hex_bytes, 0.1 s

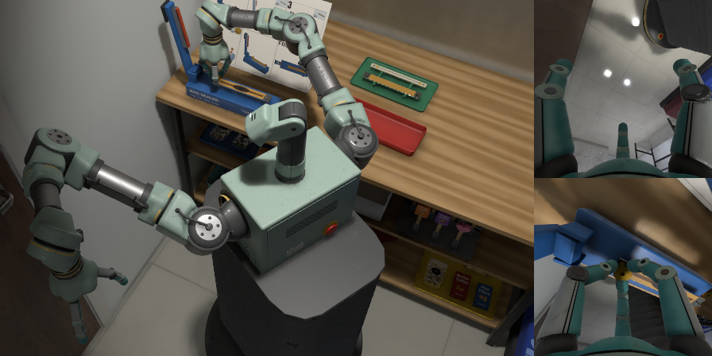R -151 1310 1375, 0 100 1, 89 0 -45, 20, tips 0 -17 147, 15 7 146, -18 10 146. L -366 1136 518, 0 100 0, 82 0 57, 142, tips 0 82 147, 71 -41 147, -71 -41 147. Camera 2187, 1 80 59, 100 -1 0

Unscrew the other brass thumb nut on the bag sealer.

8007FC7FF7E97FA5EAF71800800800800800800800800800801800800800800800000800800800800800800800800800
